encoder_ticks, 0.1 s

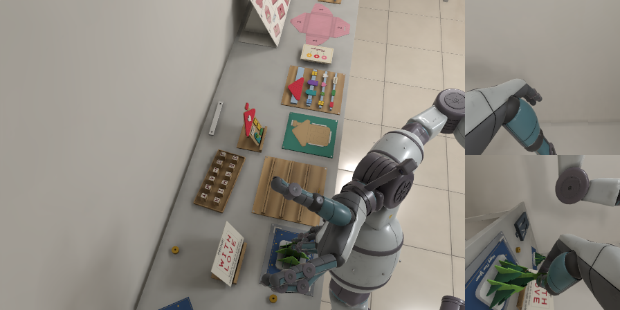R joints 125 41 -93 113 56 -22 -16, 777 87 121, 71 29 -64, -16 95 25, 0, tips 22 49 152, 25 65 155, 9 56 78. L joints 121 13 -24 93 -53 -101 136, 785 331 736, 80 45 39, 36 -89 30, 119, tips 21 14 152, 30 -130 154, 6 -130 154. Torso joints 280. Base. Camera 734 575 1314, 26 -49 -83, -90 -44 -2
3470,2514,994,3333,2681,1799,1865,0,22,49,152,25,65,155,9,56,78,3420,2191,1770,3107,1439,895,3593,119,21,14,152,30,-130,154,6,-130,154,280,0,0,2048

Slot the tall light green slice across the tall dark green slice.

3462,2514,996,3333,2673,1800,1866,0,24,61,148,27,53,150,9,56,78,3420,2191,1770,3107,1439,895,3593,119,21,13,152,30,-130,154,6,-130,154,280,0,0,2048
